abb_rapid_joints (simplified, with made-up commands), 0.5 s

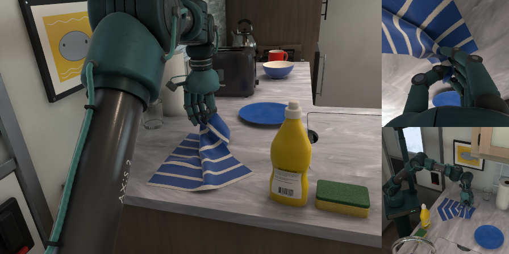R joints -49 40 67 0 73 -46, 462 512 998, 0 0 -100, -9 100 0, 0, tips 0 0 141, 35 0 143, 12 11 148, -12 12 148, -35 0 144. Camera 104 -190 1331, 37 83 -41, 90 -44 -8
MoveAbsJ [-49.3,39.9,66.8,0.3,73.3,-46.3], v10, fine, tool0;
g_MoveTo 0.0;
Set_thumb [0.0,-0.4,140.5];
Set_index [34.5,-0.5,142.8];
Set_middle [11.5,11.1,147.6];
Set_ring [-11.5,11.6,147.8];
Set_little [-34.5,0.4,143.5];

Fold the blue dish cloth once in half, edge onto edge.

MoveAbsJ [-51.0,42.0,70.0,0.4,68.0,-37.2], v100, fine, tool0;
Set_thumb [0.0,10.0,135.0];
Set_index [34.5,-0.3,142.7];
Set_middle [11.5,-0.5,142.9];
Set_ring [-11.5,-0.8,143.0];
Set_little [-34.5,0.6,143.5];
